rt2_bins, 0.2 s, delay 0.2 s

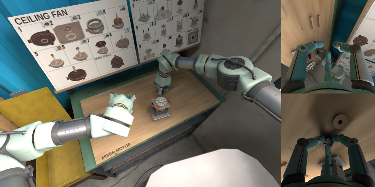R 624 -88 31, -1 0 -100, -88 -48 1, 22, tips 0 -18 146, 17 10 146, -17 9 146. L 507 154 196, 73 -10 -67, 54 68 49, 30, tips 0 23 147, 20 -11 146, -20 -11 146. Base. Camera 186 145 683, 56 -13 -82, -24 -97 -1

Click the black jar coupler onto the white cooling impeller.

0 123 130 155 128 128 128 242 128 128 128 128 128 128 128 128 128 128 128 128 128 128 128 202 128 128 128 128 128 128 128 128 128 128 128 128
